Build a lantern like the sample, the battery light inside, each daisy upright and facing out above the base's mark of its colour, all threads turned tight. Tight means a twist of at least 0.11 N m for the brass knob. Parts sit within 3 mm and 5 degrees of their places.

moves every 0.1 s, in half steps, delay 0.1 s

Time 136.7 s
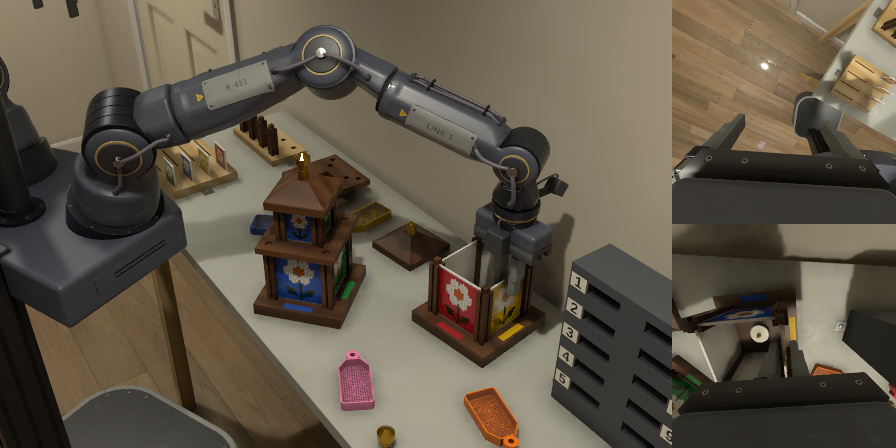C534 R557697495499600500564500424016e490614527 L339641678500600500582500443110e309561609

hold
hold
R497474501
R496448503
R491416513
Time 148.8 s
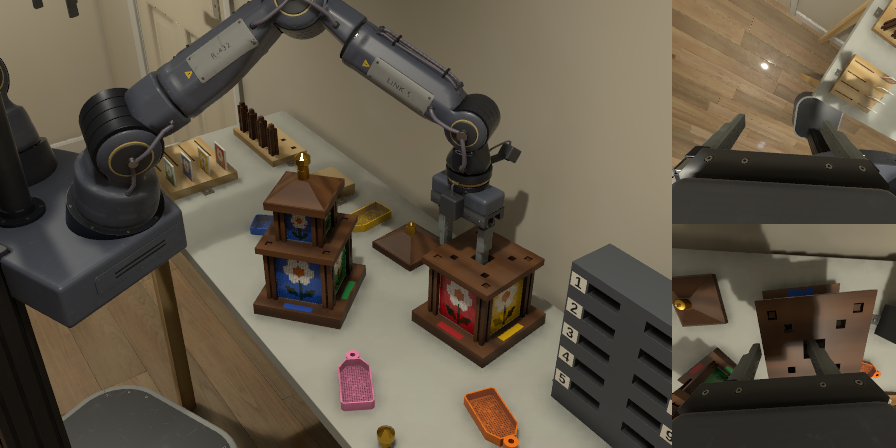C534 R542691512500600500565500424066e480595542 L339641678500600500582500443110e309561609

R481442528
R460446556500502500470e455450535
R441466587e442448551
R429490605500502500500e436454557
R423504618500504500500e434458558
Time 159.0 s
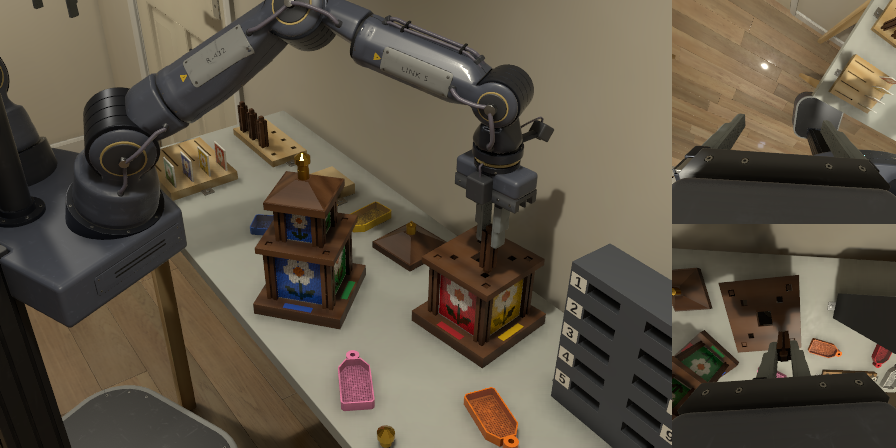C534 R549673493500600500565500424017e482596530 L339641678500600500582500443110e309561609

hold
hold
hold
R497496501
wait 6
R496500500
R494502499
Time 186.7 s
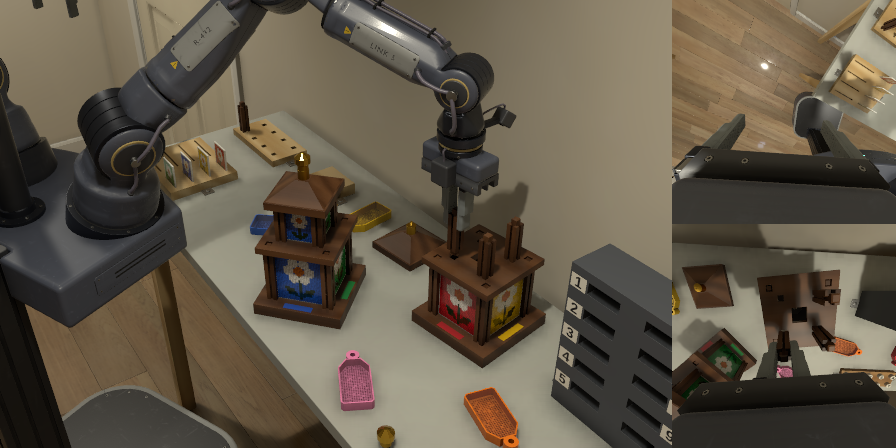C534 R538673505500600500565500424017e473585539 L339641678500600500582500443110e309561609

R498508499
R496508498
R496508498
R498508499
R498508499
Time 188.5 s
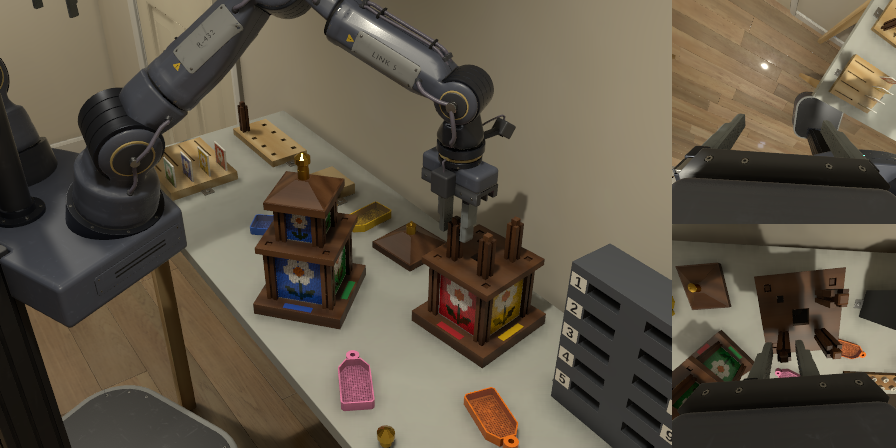C534 R538677505500600500564500424032e475587539 L339641678500600500582500443110e309561609

R496452500
R489424512
R479418532500500500504
R458446568500502500500
R438488601e433454546
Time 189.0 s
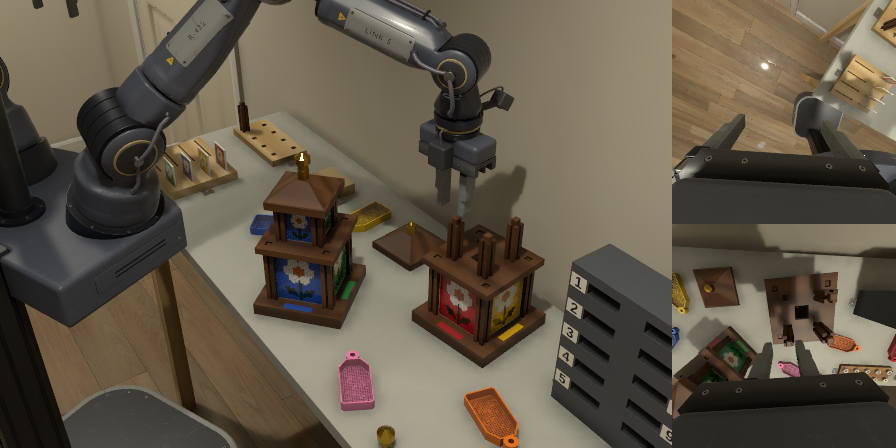C534 R536664508500600500564500423032e469580540 L339641678500600500582500443110e309561609

R427512618500502500500e429462553
R426516621500502500500e430468552
R427516618500504500500e434474545
R427516618e438480546
R426518621e438486549
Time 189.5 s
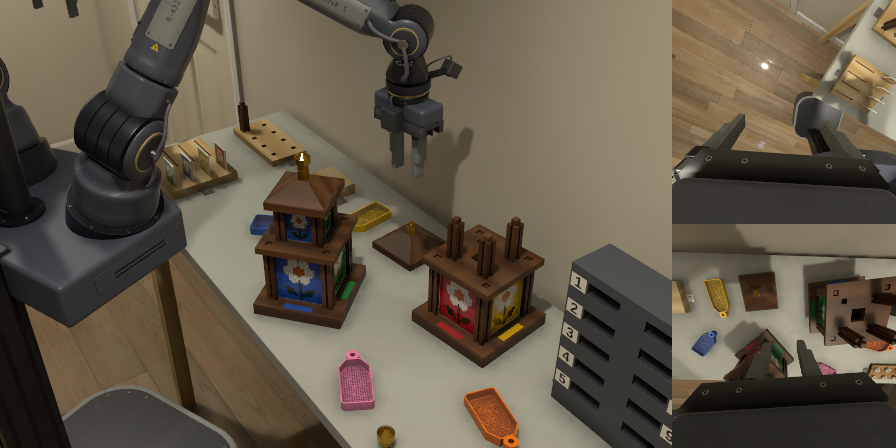C534 R519665536501600500562499422036e451570552 L339641678500600500582500443110e309561609

R426518621501502503500e437494551
R425516623e439500552
R427516618500504500500
R429516619
R427518620502502501500
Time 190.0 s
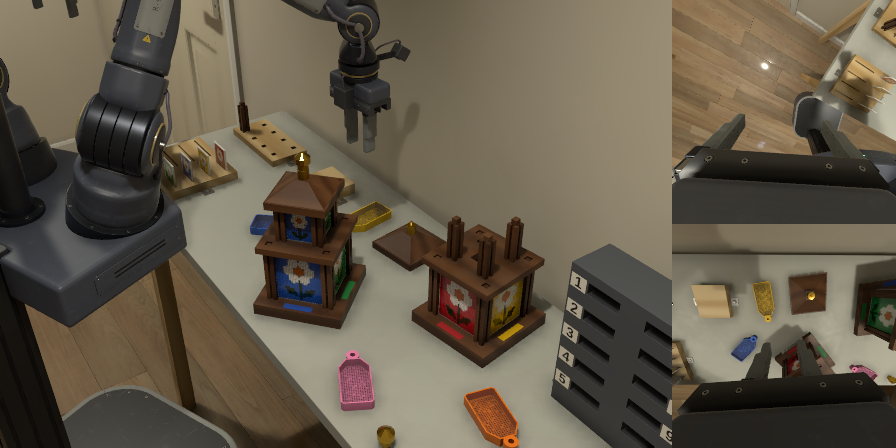C534 R501670568500600500561499420036e435569564 L339641678500600500582500443110e309561609

R427516620502502501500e444520552
R427516618502504501500e442526555
R430516617
R430516617502502501500
R427518620502502501500
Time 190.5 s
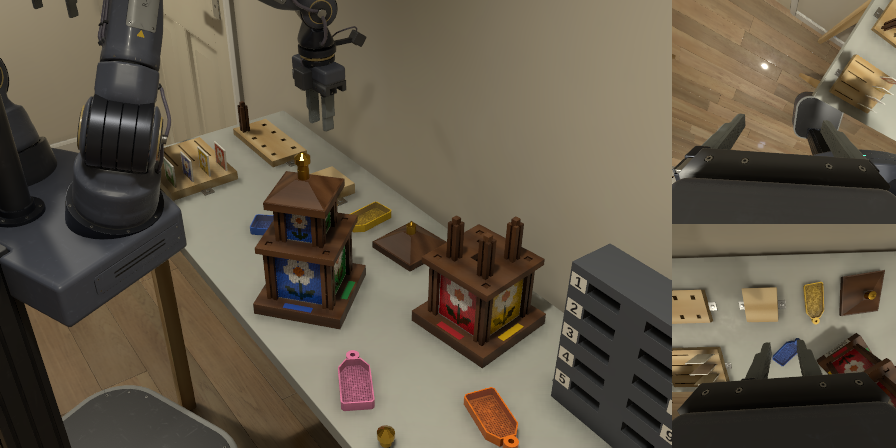C534 R481675602500600500558500419036e417575580 L339641678500600500582500443110e309561609

R428516616500502500500e450542548
R430516617500502500500e453548548
R427516622502502501500e458552546
R429518619502504501500e467552542
R430516617e472556542
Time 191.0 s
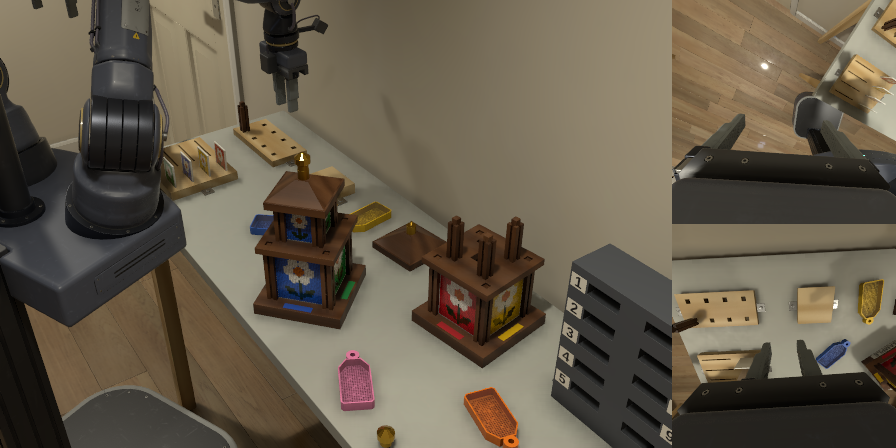C534 R464679630500600499557499418036e407584589 L338641678500600500582500443110e309561609

R430516617502502501500e481562542
R428518621502502501500e488570541
R430518617502504501500e498576542
R431518615
R439524604502502501500
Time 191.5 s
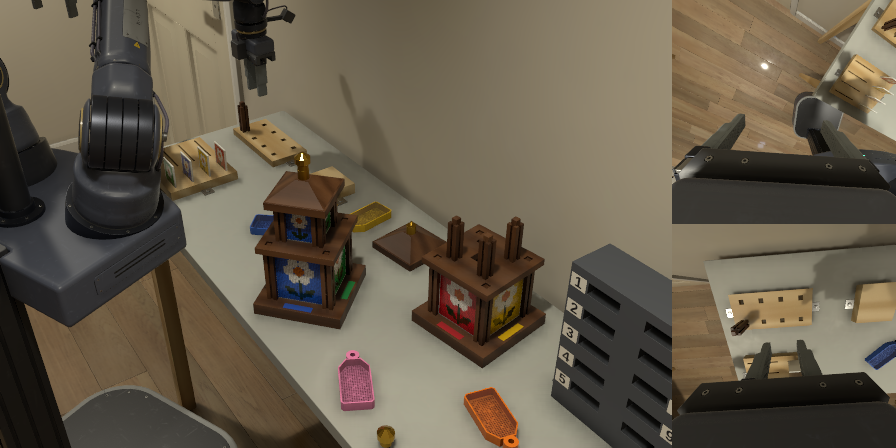C534 R446684661500600499554499416036e402601600 L338641678500600500582500443110e309561609

R452532583
R471538551
R489540521
R501534503
R503528499
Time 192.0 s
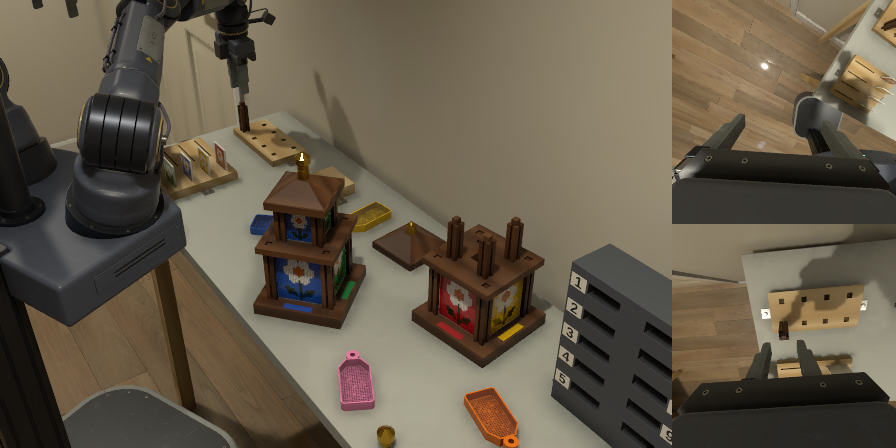C534 R435693679500600499554500416036e408620607 L338641678500600500582500443110e309561609

R502516496
hold
hold
hold
hold
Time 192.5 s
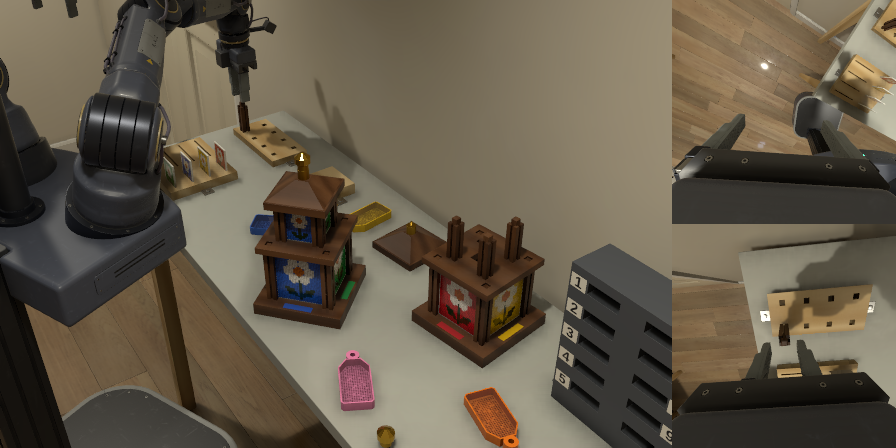C534 R435696679500600500554500416036e408621607 L338641678500600500582500443110e309561609

hold
R502498496
R503498495
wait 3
R501512498
R502524496501502498500
R502536496
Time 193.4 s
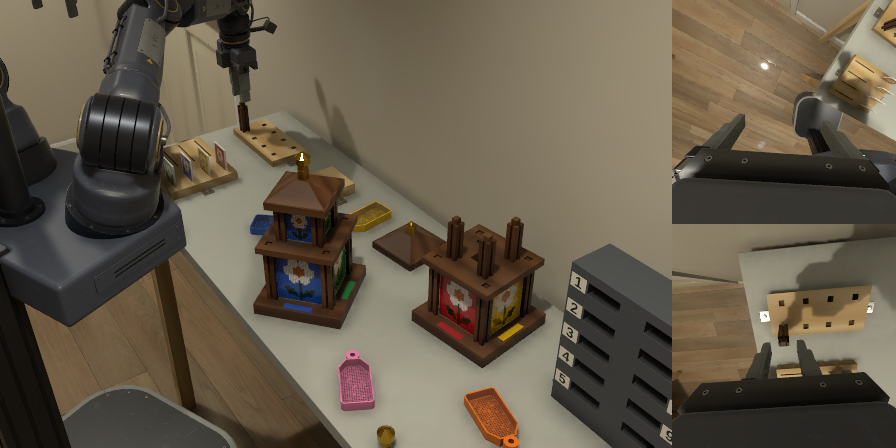C534 R435698679500600500554500416036e408622607 L338641678500600500582500443110e309561609

R499536497
R500534496
R500524496
R501512498
hold
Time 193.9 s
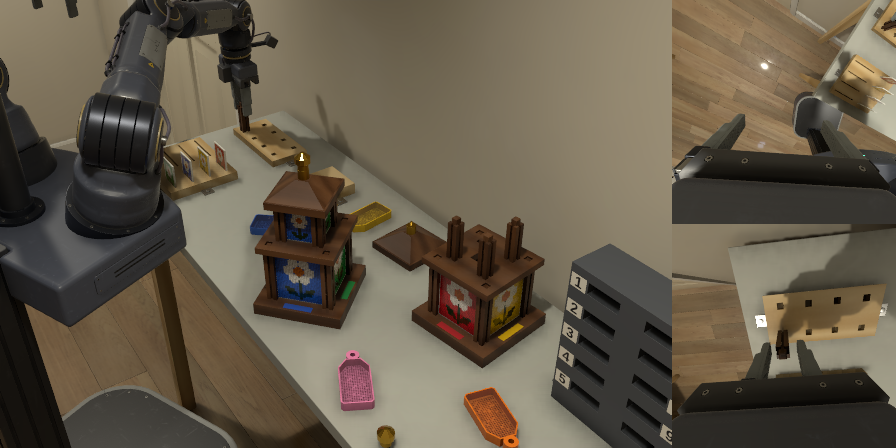C534 R435705679500600500553500415036e408625608 L338641678500600500582500443110e309561609

hold
R500498496500500500472
hold
hold
hold
hold
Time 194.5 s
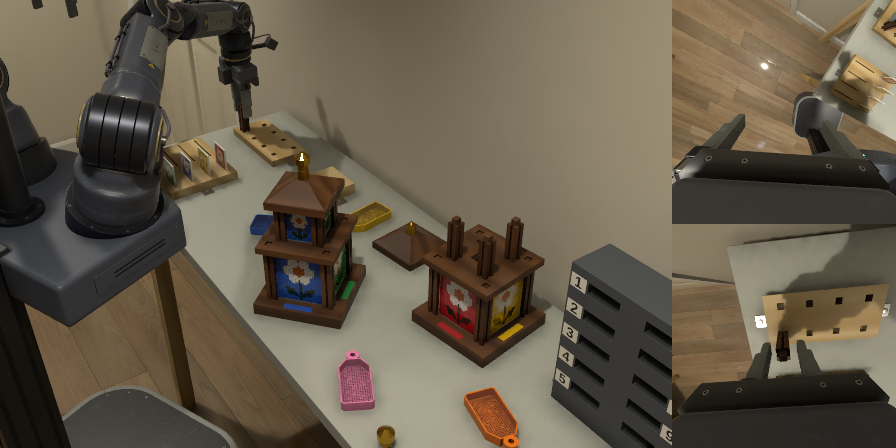C534 R435706679500600500553500415032e408626608 L338641678500600500582500443110e309561609

hold
hold
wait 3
R502476496
R506454492e496476495
R524440467e483448489
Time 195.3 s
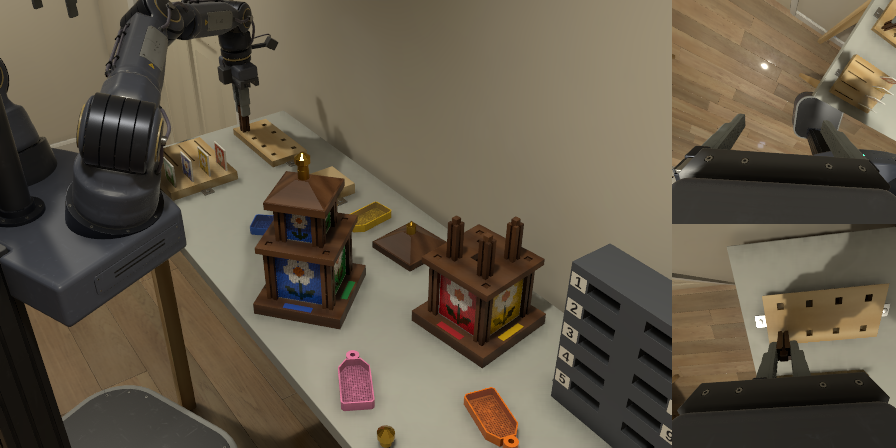C534 R435705679500600500553500415017e408625608 L338641678500600500582500443110e309561609

R543442434500498500500
R562454406
R573466389500498500500
R582474382498498499500e509426469
R582474381498496499500e518436469
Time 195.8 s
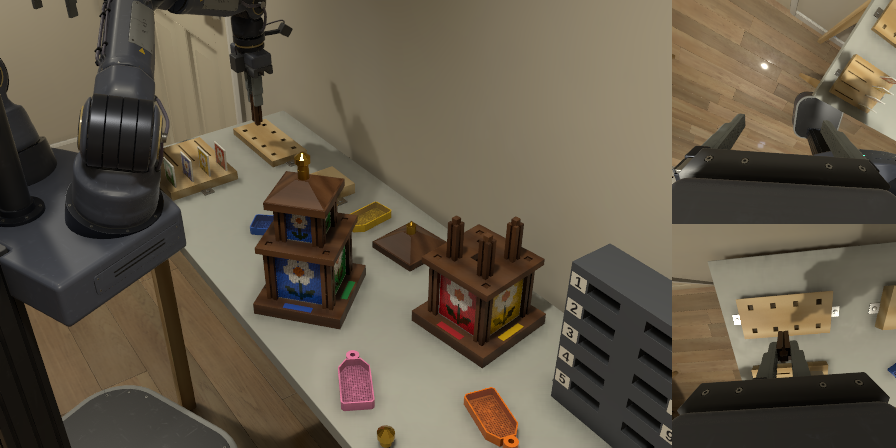C534 R447693662500600501554501416017e404606602 L338641678500600500582500443110e309561609

R582474382e527442469
R582474381500498500500e535444467
R581474384500498500500e542450468
R584474381498496499500e548454464
R582474382e552458464
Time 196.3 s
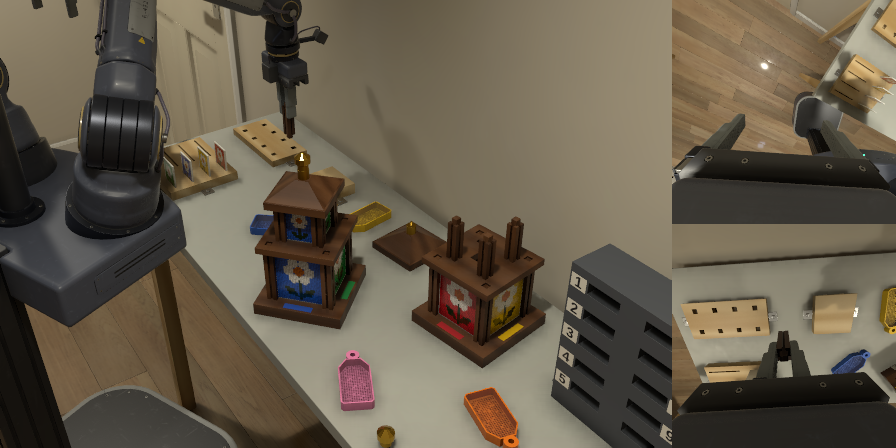C534 R470686630500600501556501417017e414587591 L338641678500600500582500443110e309561609

R582474382498498499500e556462462
R582472382500498500500e557466460
R580474386500496500500e559472461
R582474382e562476458
R581474384500498500500e563480456
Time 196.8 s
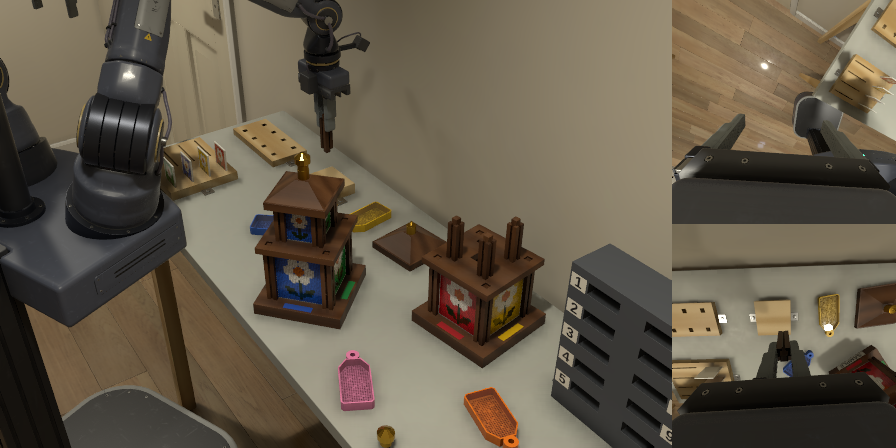C534 R488680603500600501558500419017e425579583 L338641678500600500582500443110e309561609

R578476385500498500500
R581474384498498499500
R582474382498496499500
R581474384e564500455
R579474383500498500500e563506456
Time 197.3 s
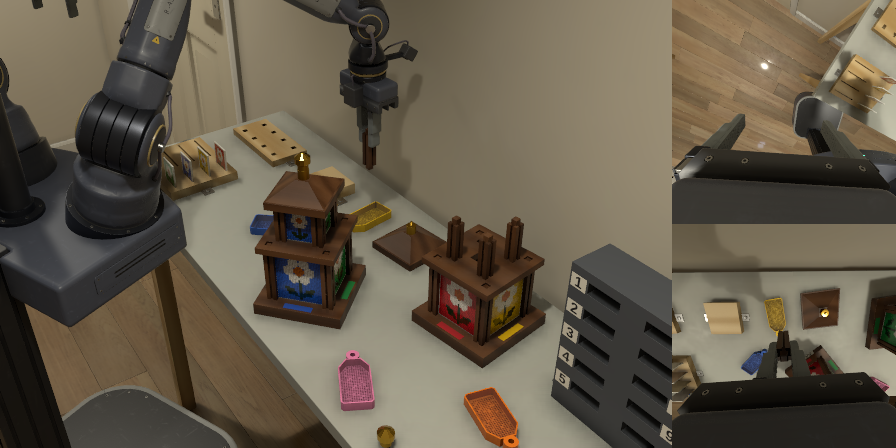C534 R509674574500600500560500420017e442575570 L339641678500600500582500443110e309561609

R580474386500498500500e564512455
R580474386e566516451
R580474386501496498500e566524451
R580474386
R577474387
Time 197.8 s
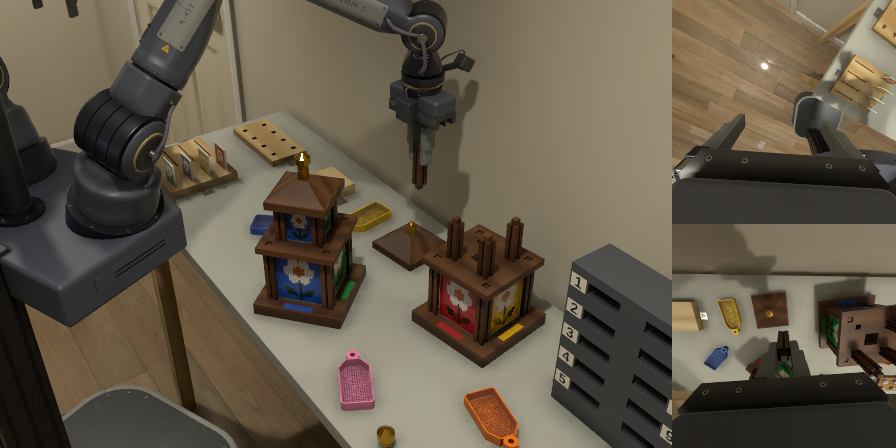C534 R530667545500600500562501422017e459578557 L339641678500600500582500443110e309561609

R577474387498498499500
R571482393
R552506421500498500500
R535530446
R515540476e525532495
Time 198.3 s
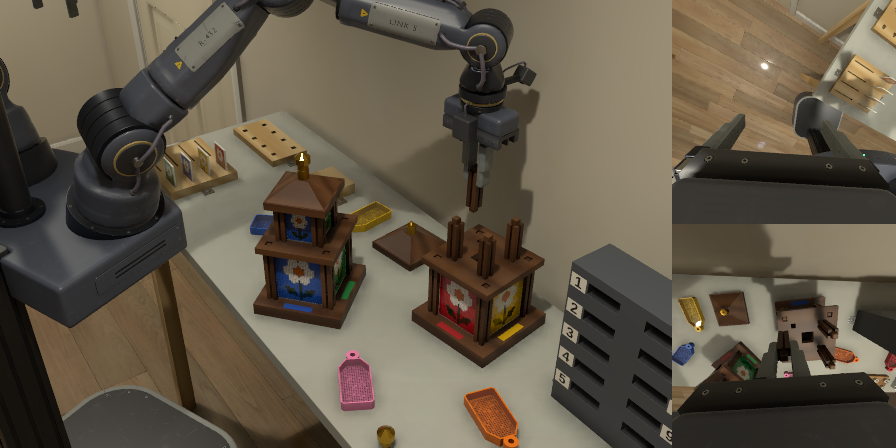C534 R548663518500600500564500423017e475589542 L339641678500600500582500443110e309561609

R504532493
R498526499
R496524498
R496516500
hold
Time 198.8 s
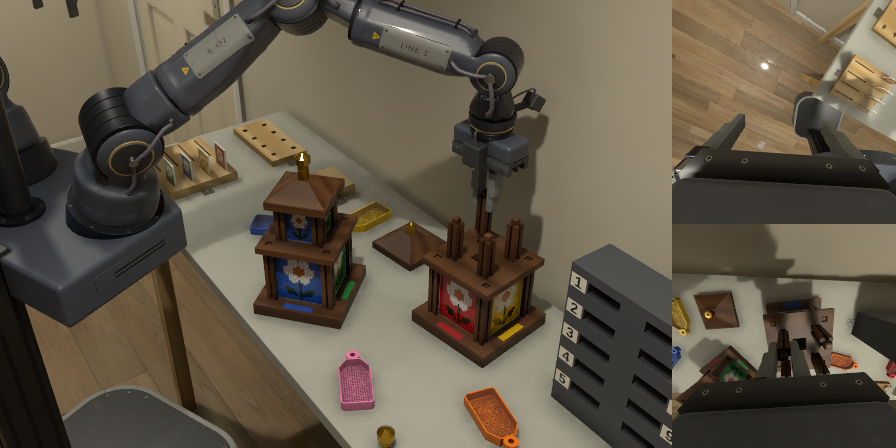C534 R550672515500600500564500423017e479594542 L339641678500600500582500443110e309561609

hold
R498496499
hold
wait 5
R496498500
R495498502
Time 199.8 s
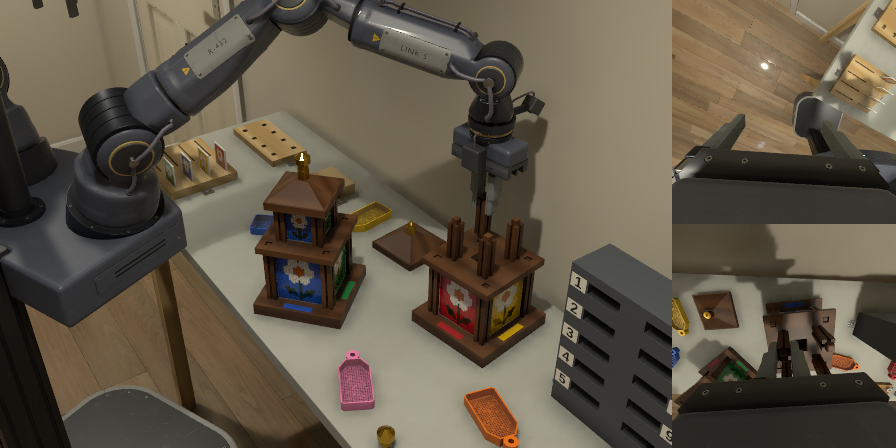C534 R550673515500600500564500423017e479594542 L339641678500600500582500443110e309561609

hold
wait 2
R498500499500498500500
R498502499
R499504497
R499506497
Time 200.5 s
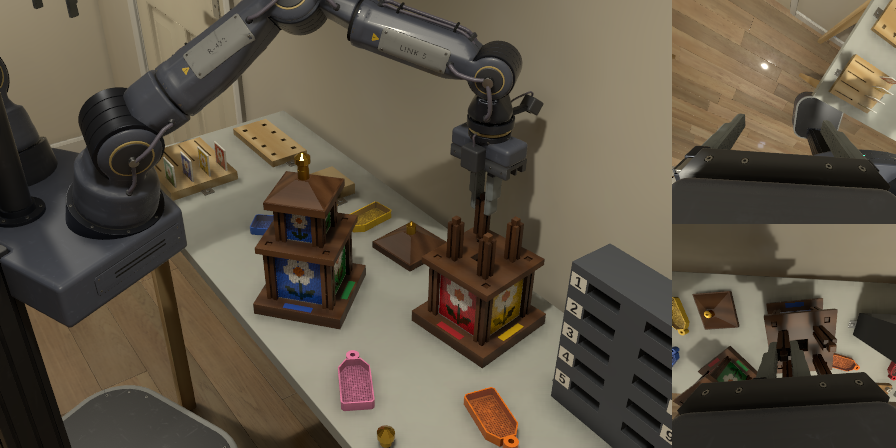C534 R550673516500600500565500424017e479594542 L339641678500600500582500443110e309561609

R498508499
R497510501
R498510499
R498510499
R496508498
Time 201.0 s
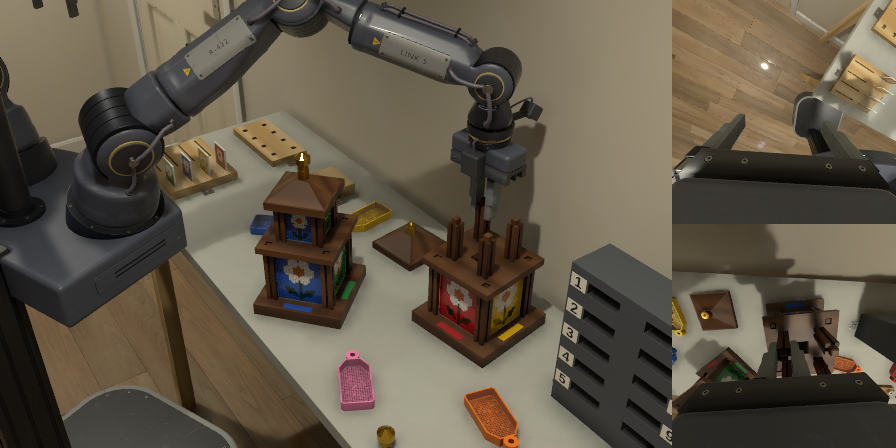C534 R550676516500600500565500424017e480595542 L339641678500600500582500443110e309561609

hold
hold
hold
R498500499500500500515
hold
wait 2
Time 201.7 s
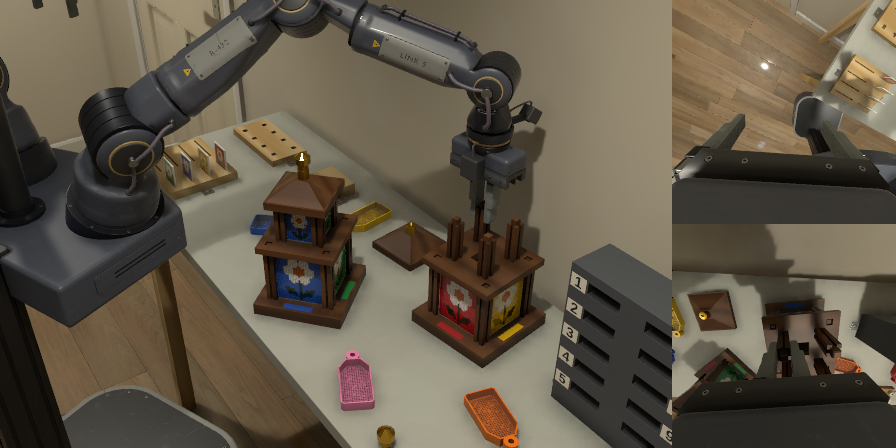C534 R550677515500600500565500424017e480596542 L339641678500600500582500443110e309561609

hold
hold
hold
hold
hold
R498476499
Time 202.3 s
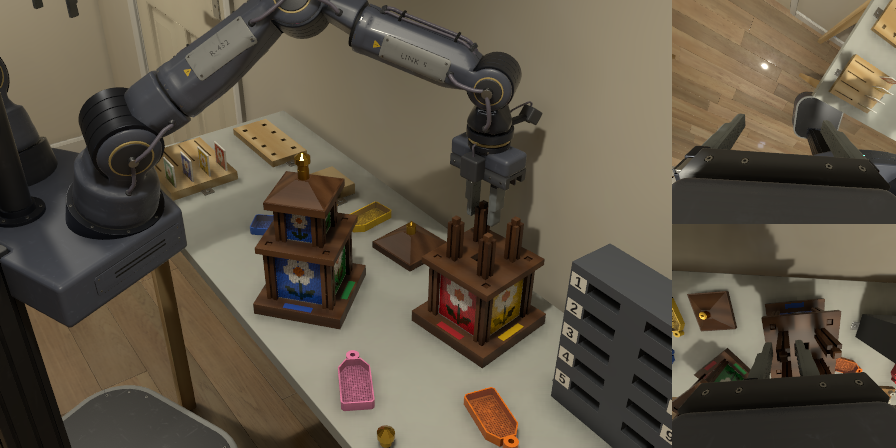C534 R550677515500600500565500424032e480596542 L339641678500600500582500443110e309561609

R496452500
R487424507501496498500
R470418518500492500494e460450511
R437448544500482500500e438434529
R403492565500474500500e420426537
